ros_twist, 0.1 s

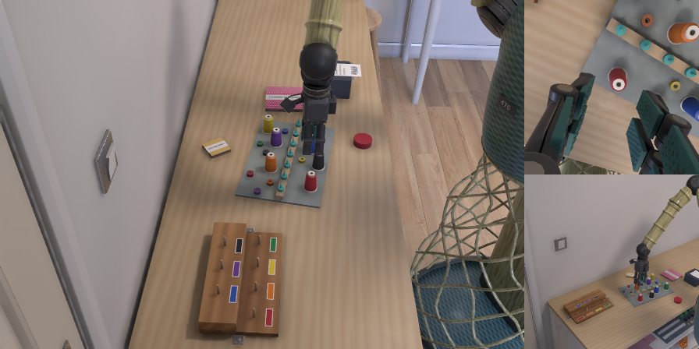R 597 -178 180, 0 0 -100, -30 -96 0, 44. Base. Camera 1066 863 1080, -23 -71 -67, -95 31 0

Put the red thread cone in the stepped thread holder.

twist: {linear: {x: -0.022, y: -0.044, z: -0.193}, angular: {x: 0.01, y: 0.03, z: -0.14}}
gripper: {position: 0.044}
cmd_vel: {linear: {x: 0.000, y: 0.000}, angular: {z: 0.00}}
